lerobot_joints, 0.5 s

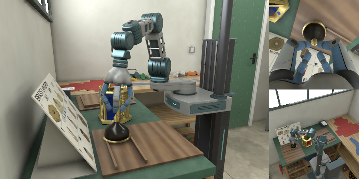R joints 4 -49 21 93 5 56 -33, 553 295 144, 15 9 -98, 26 96 12, 33, tips 0 -26 158, 26 0 157, 0 26 158, -25 0 157. Torso joints 585. Base. Camera 693 1013 394, -28 -93 -24, -96 30 -1
{"j1.pos": 3.6, "j2.pos": -49.1, "j3.pos": 21.2, "j4.pos": 93.4, "j5.pos": 4.9, "j6.pos": 55.7, "j7.pos": -33.0, "grip.pos": 20, "thumb_x.pos": 0.0, "thumb_y.pos": -25.5, "thumb_z.pos": 157.5, "index_x.pos": 25.6, "index_y.pos": 0.0, "index_z.pos": 157.4, "middle_x.pos": 0.0, "middle_y.pos": 26.0, "middle_z.pos": 157.6, "ring_x.pos": -25.5, "ring_y.pos": 0.0, "ring_z.pos": 157.2, "t1.pos": 585.1, "forward.pos": 0.0, "left.pos": 0.0, "turn_left.pos": 0.0}

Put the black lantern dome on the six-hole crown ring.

{"j1.pos": 4.3, "j2.pos": -49.5, "j3.pos": 24.7, "j4.pos": 96.2, "j5.pos": 3.5, "j6.pos": 49.8, "j7.pos": -32.5, "grip.pos": 20, "thumb_x.pos": 0.0, "thumb_y.pos": -25.6, "thumb_z.pos": 157.6, "index_x.pos": 25.7, "index_y.pos": 0.0, "index_z.pos": 157.3, "middle_x.pos": 0.0, "middle_y.pos": 26.1, "middle_z.pos": 157.6, "ring_x.pos": -25.6, "ring_y.pos": 0.0, "ring_z.pos": 157.2, "t1.pos": 585.2, "forward.pos": 0.0, "left.pos": 0.0, "turn_left.pos": 0.0}
